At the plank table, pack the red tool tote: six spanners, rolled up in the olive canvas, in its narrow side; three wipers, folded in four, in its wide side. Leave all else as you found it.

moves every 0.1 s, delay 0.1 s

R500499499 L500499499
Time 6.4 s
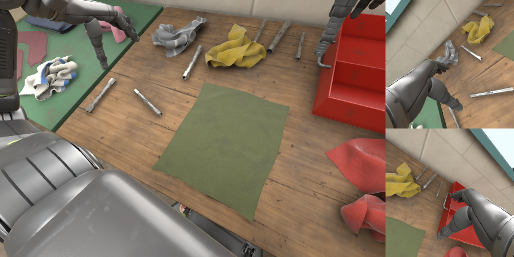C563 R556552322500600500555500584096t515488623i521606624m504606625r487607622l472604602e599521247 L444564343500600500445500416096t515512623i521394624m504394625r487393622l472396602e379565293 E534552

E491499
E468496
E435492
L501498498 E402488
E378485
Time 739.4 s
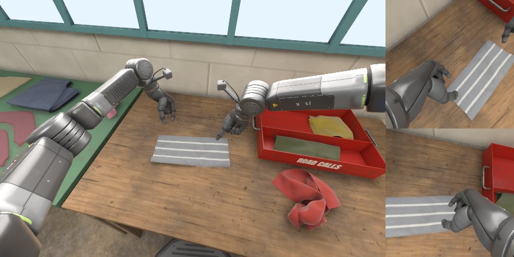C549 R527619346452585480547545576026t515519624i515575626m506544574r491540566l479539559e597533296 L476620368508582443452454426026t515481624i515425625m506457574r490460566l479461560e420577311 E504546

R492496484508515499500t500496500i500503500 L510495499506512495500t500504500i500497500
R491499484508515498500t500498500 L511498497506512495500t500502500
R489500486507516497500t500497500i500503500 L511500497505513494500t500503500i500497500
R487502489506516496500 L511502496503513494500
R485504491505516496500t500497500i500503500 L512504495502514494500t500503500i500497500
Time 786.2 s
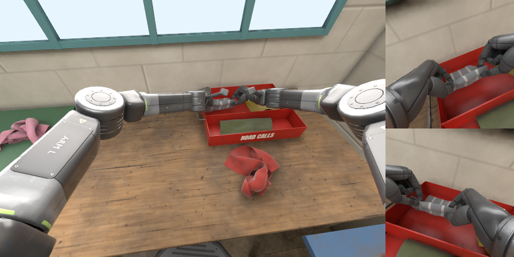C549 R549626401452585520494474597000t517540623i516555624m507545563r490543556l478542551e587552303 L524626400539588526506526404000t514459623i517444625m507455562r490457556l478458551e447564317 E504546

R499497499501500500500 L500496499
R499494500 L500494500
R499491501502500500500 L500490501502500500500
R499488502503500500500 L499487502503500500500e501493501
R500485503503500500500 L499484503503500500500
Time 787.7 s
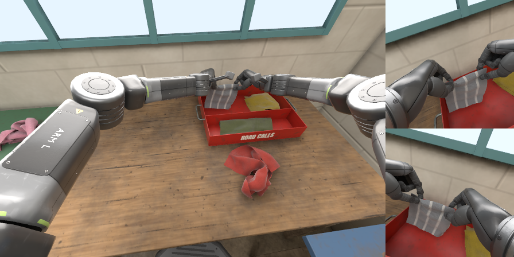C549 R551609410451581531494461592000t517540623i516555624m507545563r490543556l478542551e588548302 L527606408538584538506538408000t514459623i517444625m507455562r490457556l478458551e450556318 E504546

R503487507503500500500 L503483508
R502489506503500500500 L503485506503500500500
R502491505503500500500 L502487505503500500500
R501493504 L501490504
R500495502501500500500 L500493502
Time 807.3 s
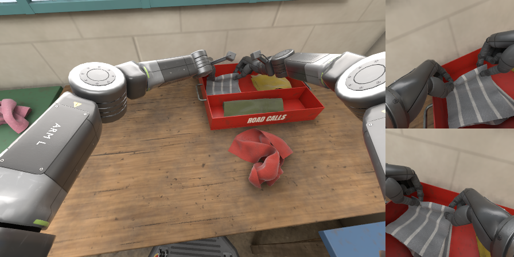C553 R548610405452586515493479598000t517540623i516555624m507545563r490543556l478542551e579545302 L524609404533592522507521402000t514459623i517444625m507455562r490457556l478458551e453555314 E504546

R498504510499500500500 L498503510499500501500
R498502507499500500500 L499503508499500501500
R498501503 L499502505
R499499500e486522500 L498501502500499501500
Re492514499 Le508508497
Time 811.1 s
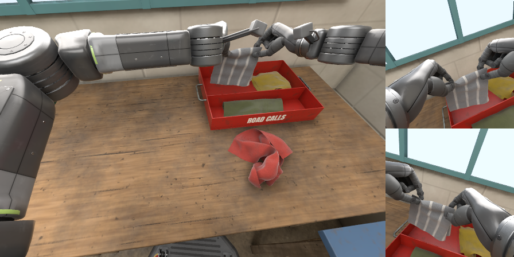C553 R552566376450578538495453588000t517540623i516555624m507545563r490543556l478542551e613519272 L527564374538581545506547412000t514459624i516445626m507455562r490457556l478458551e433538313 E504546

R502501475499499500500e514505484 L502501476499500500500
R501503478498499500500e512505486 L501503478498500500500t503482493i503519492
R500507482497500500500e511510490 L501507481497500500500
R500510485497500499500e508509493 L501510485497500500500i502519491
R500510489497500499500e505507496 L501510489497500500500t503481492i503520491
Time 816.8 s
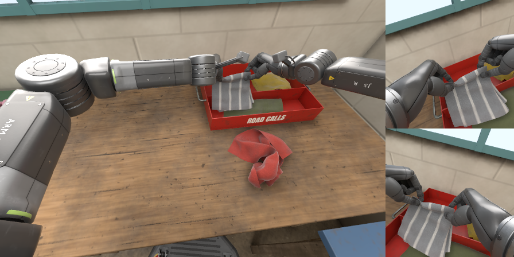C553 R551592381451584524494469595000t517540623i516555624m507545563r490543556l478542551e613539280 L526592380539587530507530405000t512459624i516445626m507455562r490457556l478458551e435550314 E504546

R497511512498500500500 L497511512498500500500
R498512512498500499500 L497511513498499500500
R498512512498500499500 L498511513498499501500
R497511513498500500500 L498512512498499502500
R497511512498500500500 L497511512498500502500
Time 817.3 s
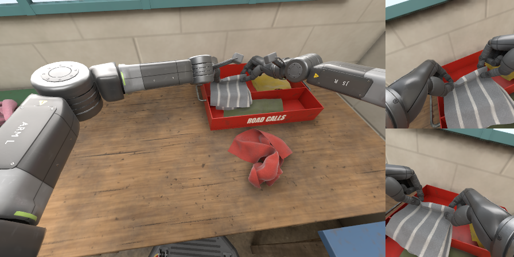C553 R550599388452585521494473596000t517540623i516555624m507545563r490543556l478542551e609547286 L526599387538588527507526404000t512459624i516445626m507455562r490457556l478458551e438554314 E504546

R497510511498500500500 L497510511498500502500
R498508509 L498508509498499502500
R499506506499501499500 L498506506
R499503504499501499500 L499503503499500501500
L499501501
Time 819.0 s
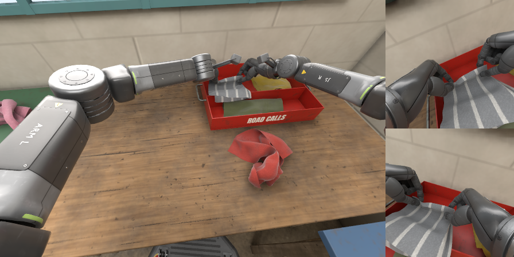C553 R549605394452586517493477597000t517540623i516555624m507545563r490543556l478542551e602552291 L525605393534591523507523403000t512459624i516445626m507455562r490457556l478458551e444556314 E504546

hold
hold
hold
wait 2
R499499500500501500500 L498499500
R499501501501502501500 L498501502
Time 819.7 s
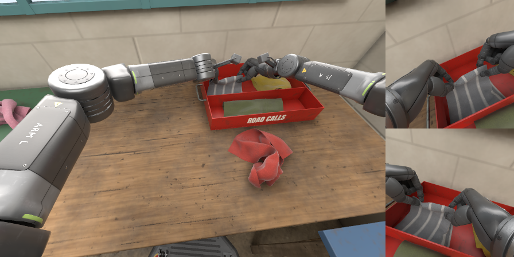C553 R549605394452586517493477597000t517540623i516555624m507545563r490543556l478542551e601550291 L525605393534591523506523403000t512459624i516445626m507455562r490457556l478458551e444555314 E504546

R498502503502503501500 L498502505
R498504505502503501500e496509503 L498504507499501500500
R498504508502504502500e494511504 L498505508
R498507509503506502500e492510505 L498506509500502500500
R498506509504506502500 L498505510500502500500
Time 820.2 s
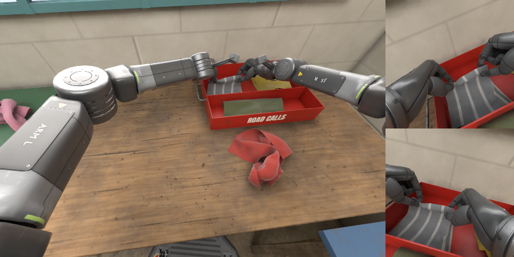C553 R549607397451584522499475597000t517540623i516555624m507545563r490543556l478542551e600552292 L525607396534591522506521402000t512459624i516445626m507455562r490457556l478458551e446556314 E504546

R498506508503505502500 L497505511
R498505509503505502500 L498506511499501500500
R497505510504505502500 L497505511
R497504510504505502500 L497503510500501500500
R497502509504504501500 L497502510
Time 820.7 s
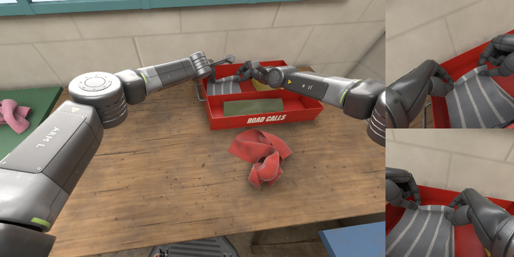C553 R549611403450581531509469595000t517540623i516555624m507545563r490543556l478542551e595554295 L524611402535592520503520402000t512459624i516445626m507455562r490457556l478458551e451560314 E504546

R497500508503503501500 L498501510501501500500
R498500508503503501500 L498501509
R498501507502503501500 L498500508
R498499506 L497500507500500500500t504483493i503518492
R498499504 L498500504t504489496i502512495
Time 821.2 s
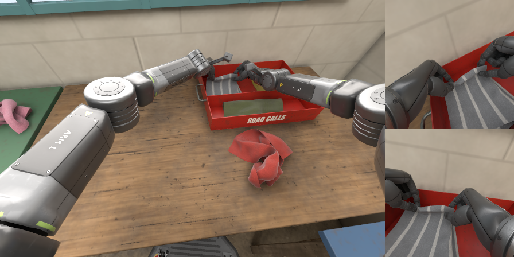C553 R548612408450578538515464592000t517540623i516555624m507545563r490543556l478542551e590556298 L524612408535592520502521402000t512459624i516445626m507455562r490457556l478458551e458562312 E504546

R499499502501501501500 L498500502t504490497i502511496
Lt504488496i502513495
Lt505486495i503515494
Lt504483494i503517493
Lt505481493i504519492
Lt504480491i503521490
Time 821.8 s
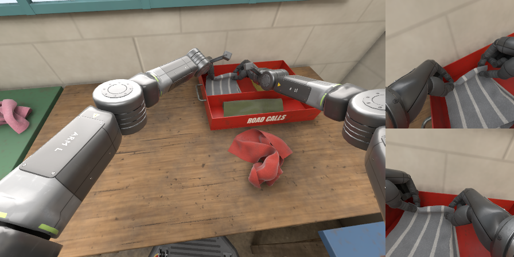C553 R548612410450577540517464592000t517540623i516555624m507545563r490543556l478542551e589560298 L523612410534592520502521402000t512459624i516445625m507455562r490457556l478458551e461562312 E504546

hold
hold
R498498498
Lt504480492
hold
R498498497
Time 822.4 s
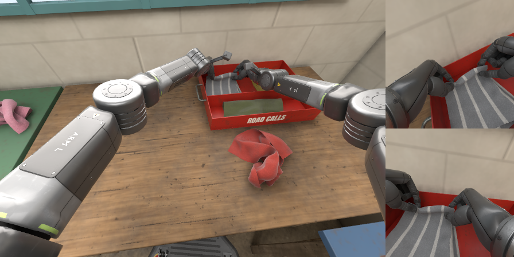C553 R548612410450577540517464592000t517540623i516555624m507545563r490543556l478542551e589559298 L523612410534592520502521402000t514459624i518445625m507455562r490457556l478458551e461562312 E504546

hold
hold
hold
R498498499t501516494i503484494 Li502521491
Rt500512495i502487495 L498500499501500499500t503486494i501516493m500500503r500501502l500501501
Rt500511496i502488496 Lt503497499i500505498m500501506r500501504l500501503
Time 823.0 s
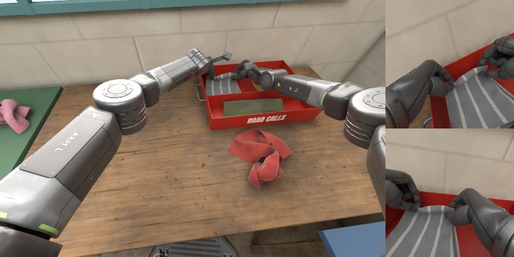C553 R548612410450577540517464592000t517540623i517555625m507545563r490543556l478542551e589559298 L523612410534592520502521402000t513459624i518445625m507455562r490457556l478458551e461562312 E504546

R499498499501500499500t499507497i500492497m500500502r500499502l500499501 L498500499501500500500t502506501i499496500m499500507r500503507l501503506
R499499500t499500500i500499500m500499505r500498506l501498505 L498500499502500500500t503505501i499497500m500501505r500502507l500502507
R499499500t499492501i499506501m500497508r500499506 L499500500502500499500t502510500i498492500m500500503l500501506
R498499500501500500500t498494501i499505501m500499508r500498508l501499506 L498499500502500499500t501504500i499497500m500500502l500500505
R498497500t499489501i499509500r500499505 L499499500502500499500t500507500i499494500m500500502r500500502l500500504
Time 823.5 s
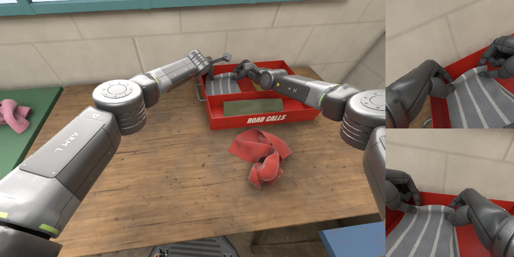C553 R548612411451577540517463591000t516537624i516557625m507544568r490541561l479540555e588560298 L523612411534591523502524403001t515465624i516441625m507456570r490460564l479461558e461563312 E504546

R498498500501500500500t499497500i499502500m500501503r500499503l500499502 L498499500502500499500t500502500i500497500m500500502
R499498501502500500500t500494500i500506500m500500502r500500501l500500501 L498500500502500500500t500506500i500494500m500500502
R499499501t500499500i500502500l500500501 L498500500503500500500t500502500i500498500m500500502
R498498501501500499500t500494500i500507500 L498499500503500499500t500506500i500494500l500499500
R497496500502500499500t500499500i500502500 L498498501503501499500t500502500i500497500
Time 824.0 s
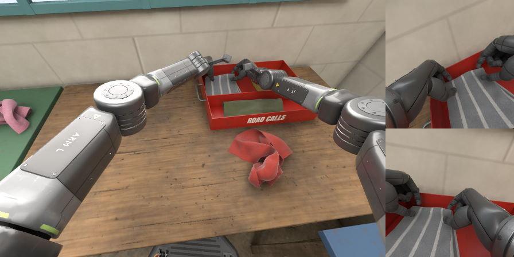C553 R548612412450576542517461590011t515528624i515565626m507543574r490540566l479539559e588564298 L523612412534590527502528404012t515472624i515434625m507456574r490460566l479461561e461563312 E504546

R498494500t500495500i500505500 L498496501503501499500t500505500i500495500
R498492500502500500500 L499494500504500499500t500503500l500500499
R498490500503500500500 L499490499504500499500
R498487499504500499500 L499487498504500499500
R499485498503500499500 L498485497505500500500e489500502
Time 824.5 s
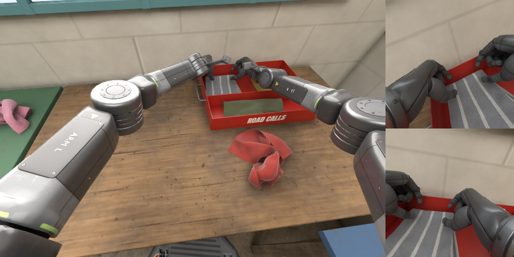C553 R547610414451575545516457589019t515523625i515571626m507543574r490540566l479539559e587564298 L523610413535588532502533406020t515477624i515429625m507456574r490460566l479461560e459563312 E504546

R499483496503501499500 L497484497505500500500
R499482495503501499500 L497482496504500499500
R501479495503501499500 L496480495504501499500
R501481492502500498500 L497480492503501499500
R502479490502500498500 L497480490502500499500
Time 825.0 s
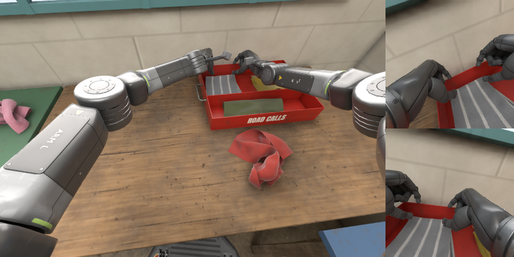C553 R548602413453573549516452586020t515523625i515571626m507543574r490540566l479539559e587550299 L522601412536585538501541409020t515477624i515429625m507456574r490460566l479461560e451561313 E504546

R503479486 L497480486
R504480482501500499500 L497480483
R506481478 L497480478498501499500
R507482476500501499500 L497482476497501500500
R506484477 L497484477497500500500e485488500
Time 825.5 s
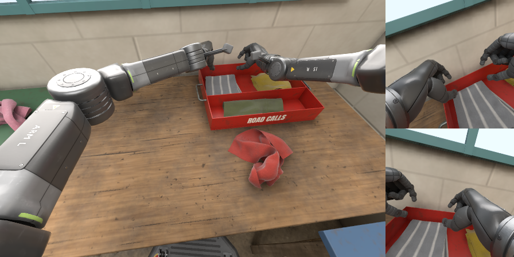C553 R551592406454572552515449585020t515523625i515571626m507543574r490540566l479539559e590533295 L521592405537584539502542409020t515477624i515429625m507456574r490460566l479461560e441557314 E504546

R505485480 L498486480497500500500e489488499
R504489485e512491490 L498490485
R502492490e510497493 L499493490
Re505501497 L499497495499500500500
hold
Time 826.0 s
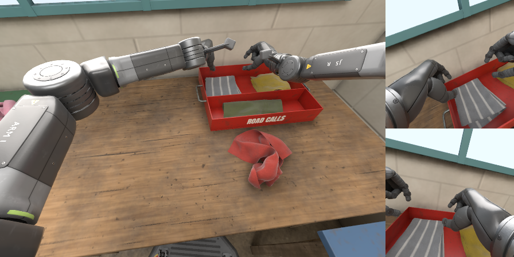C553 R554586398455573552516449585020t515523625i515571626m507543574r490540566l479539559e595525290 L520587397537586536502538408020t515477624i515429625m507456574r490460566l479461560e435553314 E504546

R499498499500500499500
hold
L499498498
hold
hold
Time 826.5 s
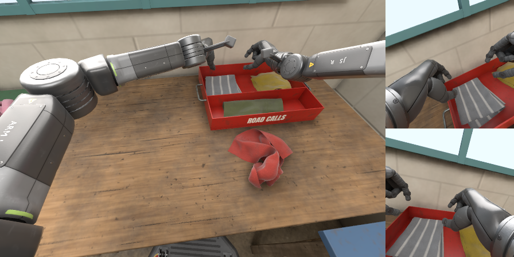C553 R554586397456573552516450585020t515523625i515571626m507543574r490540566l479539559e595523289 L520586396537586535502537407020t515477624i515429625m507456574r490460566l479461560e435552314 E504546

R499499500
R499500501
hold
hold
hold
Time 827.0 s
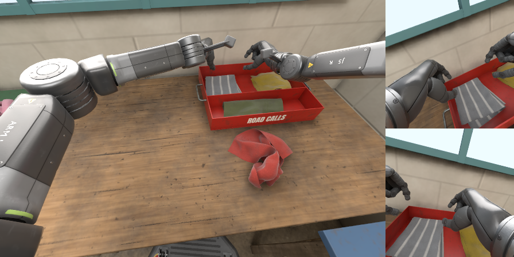C553 R554586398456573552516450585020t515523625i515571626m507543574r490540566l479539559e595524290 L520586396537586535502537407020t515477624i515429625m507456574r490460566l479461560e435552314 E504546

B496500500
B485500499
B469500499
B455500498
B447500498
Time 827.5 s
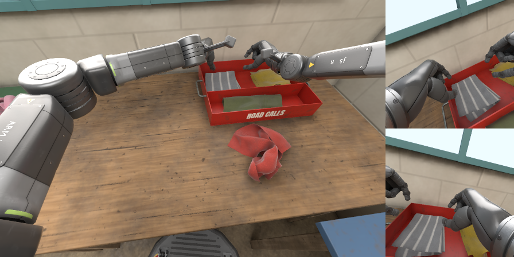C554 R553587396456574551516450585020t515523625i515571626m507543574r490540566l479539559e595523289 L520587395537586535502537407020t515477624i515429625m507456574r490460566l479461560e434552314 E504546

B446500497
B449500498
B458500498
B472500499
B488500499
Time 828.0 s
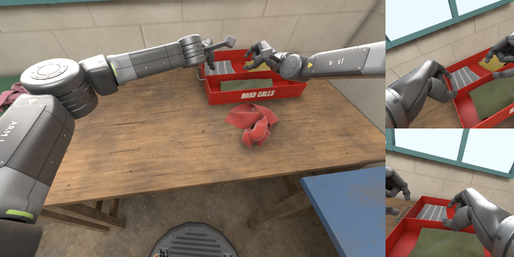C553 R554586398456573552516449585020t515523625i515571626m507543574r490540566l479539559e595524293 L520585397537586536502538407020t515477624i515429625m507456574r490460566l479461560e435552317 E504546

hold
hold
hold
hold
hold
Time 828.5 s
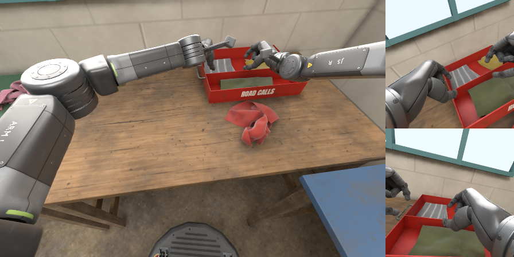C553 R553587397456573551516450585020t515523625i515571626m507543574r490540566l479539559e595524289 L520586396537586535502537407020t515477624i515429625m507456574r490460566l479461560e435552313 E504546

hold
hold
hold
hold
hold
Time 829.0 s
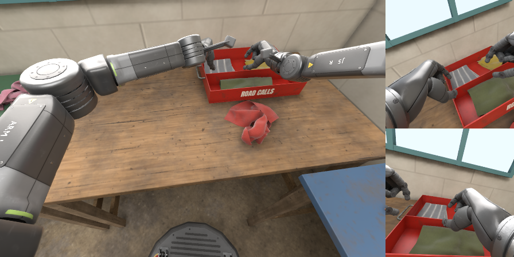C553 R554586398456573552516450585020t515523625i515571626m507543574r490540566l479539559e595524290 L520586396537586535502537407020t515477624i515429625m507456574r490460566l479461560e435552314 E504546

E493499
E470498
E438496
E410494
E397494
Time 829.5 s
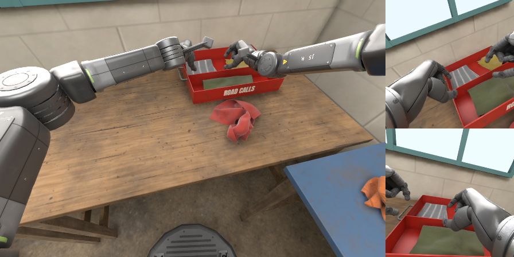C553 R527586404448573544503450586020t515523625i515571626m507543574r490540566l479539559e585524303 L494586397531586541516537409020t515477624i515429625m507456574r490460566l479461560e423552303 E495545

E405494
E433496
hold
hold
hold
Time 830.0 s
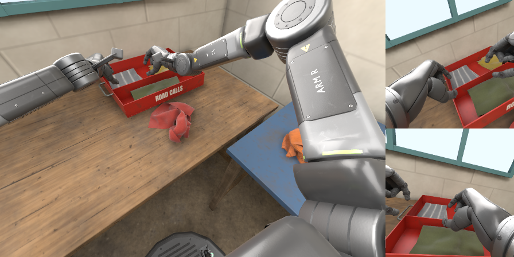C550 R459587401435573521469450581020t515523625i515571626m507543574r490540566l479539559e550525330 L431587382513586549549537422020t515477624i515429625m507456574r490460566l479461560e401553268 E473544

hold
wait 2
L498498494500500499500
L496496489t500499500
L494494481500501497500t500499500
L492492475500501496500
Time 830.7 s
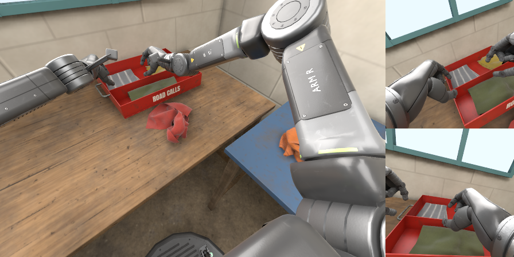C550 R457587400435573520469450580020t515523625i515571626m507543574r490540566l479539559e549525330 L429586380513586549550537422020t515477624i515429625m507456574r490460566l479461560e398553265 E472544

L489492468499501495500t500495499i500504499m500500499r500500499l500500499
L488491464499502495500t500499500i500501500m499500500
L487490462499502494500t500496500i500503500e474494469
L488490462499502494500t500502501i500500501m500500501
L488491462499502494500t500498500i500502500
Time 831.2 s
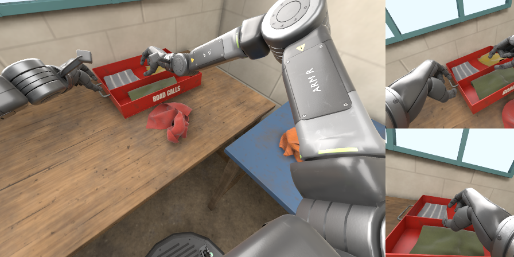C550 R457587400435573520469450580020t515523625i515571626m507543574r490540566l479539559e550525331 L424582364522585548552532420016t515474624i516430625m506456574r490460565l479461559e386552252 E472544

L489492462499503493500t500502500i499500500r500500501
L490495462499502493500
L491498461500502492500
L492501461500502491500e485503460
L492503461500502491500e487503459
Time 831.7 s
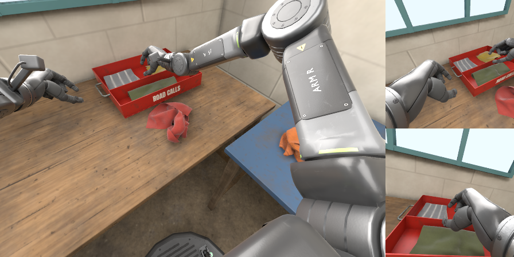C550 R457587400435573520468450580020t515523625i515571626m507543574r490540566l479539559e550525331 L419579344534582546552525418017t515475624i515431625m506456574r490460566l479461559e375552233 E472544

L494504464501502492500e490503462
L496504469501502493500
L497502478500502495500
L498500486500501496500
L500500493
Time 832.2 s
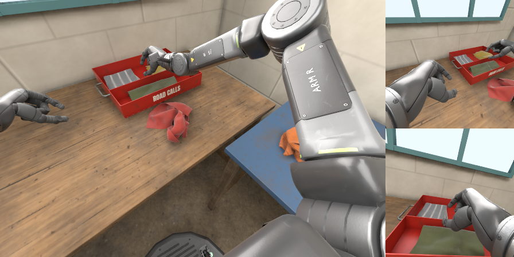C550 R457587400435573521468450580020t515523625i515571626m507543574r490540566l479539559e550525331 L416581328546576546553519417017t515476624i515431625m506456574r490460566l479461559e370553215 E472544

hold
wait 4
L501499500
L502499500
hold
hold
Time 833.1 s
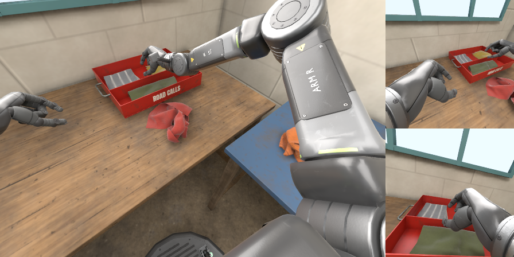C550 R457587400435573521468450580020t515523625i515571626m507543574r490540566l479539559e550525331 L416581326547575546553518417017t515476624i515431625m506456574r490460566l479461559e370554213 E472544

hold
R501500498
R500504495499499500500
R500512489497497500500
R500521481495494500500
R500527473493492500500
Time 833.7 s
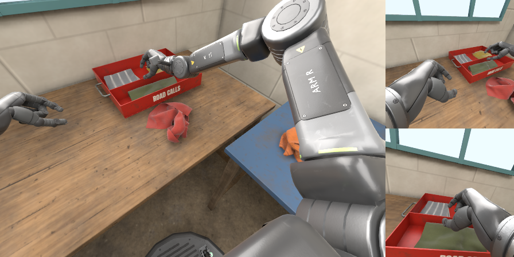C550 R457590397435574517466452581020t515523625i515571626m507543574r490540566l479539559e550526331 L416581326547575546553518417017t515476624i515431625m506456574r490460566l479461559e370554213 E472544

R501530466492490501500
R503530461492489501500e528536506
R508529458492488501500e536541503
R512523459495487502500e538541499
R518518461497488502500e540540495
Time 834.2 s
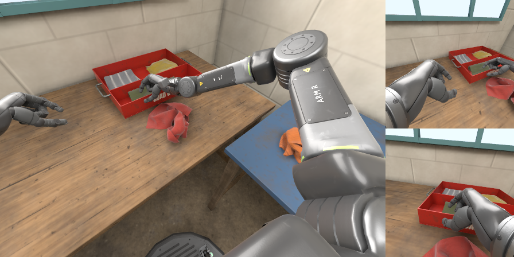C550 R458606378433574494451462579020t515522625i515571626m507543574r490540566l479539559e562541334 L416582326547575546553518417017t515476624i515431625m506456574r490460566l479461559e370554213 E472544

R524513464500489501500e544540490
R531511467503491499500i500491499e547539485
R538507472506492498500i502477499e547534478 L501498499
R544505478509494496500i502471498e548529475
R548504487511497493500i502469497e545522472
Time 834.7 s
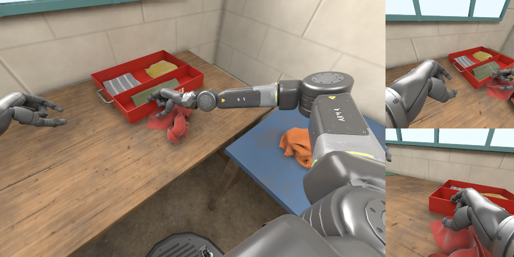C550 R472610363434574488440457567029t515522625i515589626m507543574r490540566l479539559e585558328 L416581326547575546553518417017t515476624i515431625m506456574r490460566l479461559e370554213 E472544

R550504494513499491500i501469496e542514471
R551503499514501489500i501470495e538506471
R551502501515502487500i501472494e533501472
R548500504514503487500i502473493e529496474
R543500505512503488500i502476493e523493478
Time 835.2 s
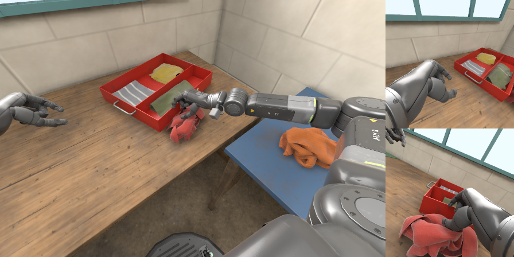C550 R496608363446584510432450554021t515522625i515572626m507543574r490540566l479539559e605564314 L416582327547575546553518417017t515476624i515431625m506456574r490460566l479461559e370554214 E472544

R536499505510503489500i502480494e519493481
R525492503510502492500i498510504
R516494501507502494500i497518506
R507495500504501496500i498517505
R502497500
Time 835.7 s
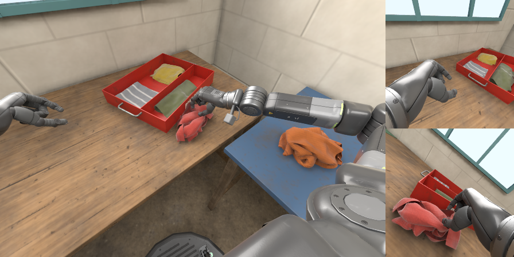C550 R511607365460588526427453549017t515522625i515565625m507543574r490540566l479539559e614561304 L415582327547575546553518417017t515476624i515431625m506456574r490460566l479461559e369554214 E472544

Ri500504500
hold
hold
hold
L503499502500500501500
L508499507500499501500
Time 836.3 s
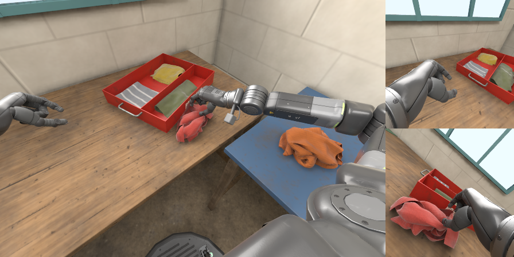C550 R511607366461588526427453549020t515522625i515571625m507543574r490540566l479539559e614560304 L415582327547575546553518417017t515476624i515431625m506456574r490460566l479461559e369554214 E472544

L515500515499498502500
L520501521499497504500
L526500527499496505500
L529500530500495505500
L531501531500495505500e520499550
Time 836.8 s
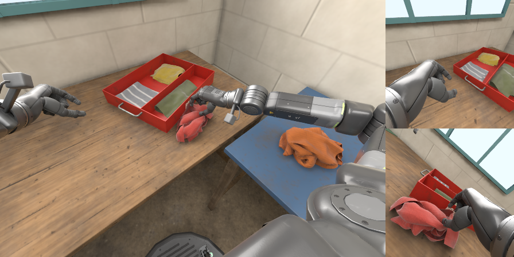C550 R511607366461588526427453549020t515522625i515571625m507543574r490540566l479539559e614560304 L425582337540579547556519419017t515476624i515431625m506456574r490460566l479461559e372555227 E472544

L531501532499495505500t500499500i500501500e523496549
R500499498 L531500532499495505500e527496548
L530501531499495505500e530498545
L529502530500495505500e532498542
L527503528500495505500
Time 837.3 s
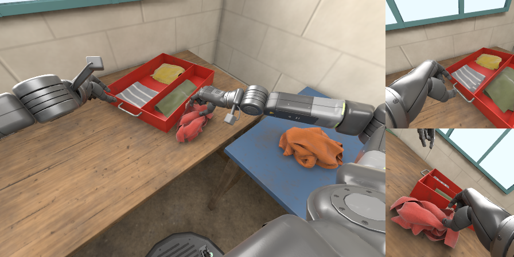C550 R511607365461588526427453549020t515522625i515571625m507543574r490540566l479539559e614560303 L441584354529583548561523424016t515475624i515432625m506456574r490460566l479461559e385554252 E472544

L526506527500495505500
L525509525499495504500
L523511523499495503500
L521511521500495503500e533502523
L521511520500495503500
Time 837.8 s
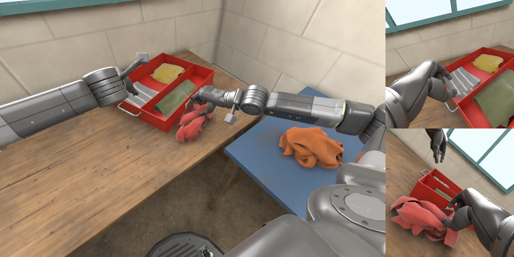C550 R511607365461588526427453549020t515522625i515571625m507543574r490540566l479539559e614560303 L454588368519585549565527429016t515475624i515432625m506456574r490460566l479461559e403555269 E472544

L521511520500496502500
L522512520500496502500
L521512520500496503500
L519511518500496503500
L515511515500496502500e535504511
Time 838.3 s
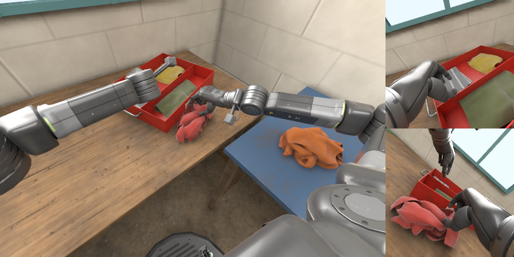C550 R511607365461588526427453549020t515522625i515571625m507543574r490540566l479539559e614560303 L465595379511586549569529434016t515475624i515432625m506456574r490460566l479461559e421558279 E472544

L511512510e526504507
L506512506500499501500
L502513502
L501513499
L500514498e504516499
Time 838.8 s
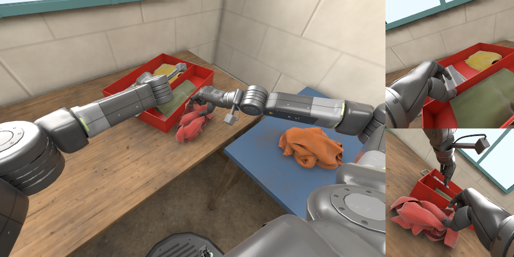C550 R510607365461588526427453549020t515522625i515571625m507543574r490540566l479539559e614561303 L469602384507587549571531436016t515475624i515432625m506456574r490460566l479461559e433561282 E472544

L500513499e504517498
L499512499
L499509499501499500500
L499506498
L500504498
